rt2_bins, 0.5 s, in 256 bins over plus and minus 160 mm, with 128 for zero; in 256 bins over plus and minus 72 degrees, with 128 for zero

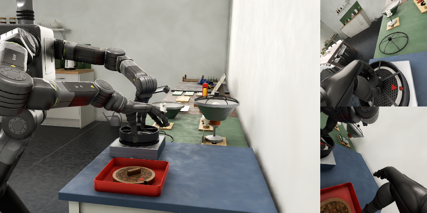R 446 -271 177, 42 -5 -91, 86 34 38, 96, tips 15 -12 123, 21 101 126, 4 106 126, -12 107 122, -28 104 102. L 443 35 121, 1 -1 -100, 28 -96 1, 33, tips 15 -24 124, 21 -71 126, 3 -72 125, -13 -64 121, -27 -66 109. Base. Camera 316 -1291 461, 16 97 -19, 99 -16 2

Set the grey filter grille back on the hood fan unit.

0 128 128 128 128 128 128 0 128 128 128 128 128 128 128 128 128 128 128 128 128 128 128 127 125 128 128 128 32 208 128 128 128 128 128 128 128 128 128 128 128 128 128 128 128 128 128 128
